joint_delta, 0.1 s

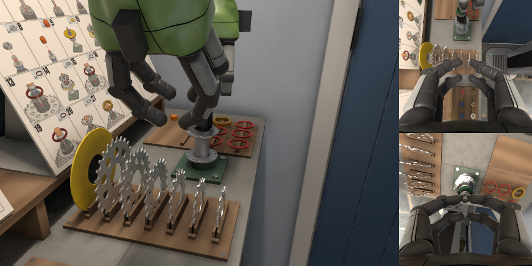R joints -16 -14 82 35 135 128 -132, 499 -76 138, 0 0 -100, 22 -97 0, 12, tips 18 -14 130, 18 14 130, -18 11 129, -18 -11 129. L joints 9 -19 86 37 84 -135 51, 497 129 190, 0 -53 -85, -100 0 0, 12, tips 18 14 147, 18 -14 146, -18 -14 146, -18 14 146. Torso joints 795. Base. Camera 397 435 300, 22 -89 -41, -97 -24 2

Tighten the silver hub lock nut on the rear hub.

R492514465533487520690488t500504499i500494498m500498499r500502499 L500501500499500500500500t500500500i500500500m500500500r500500500 B500500500
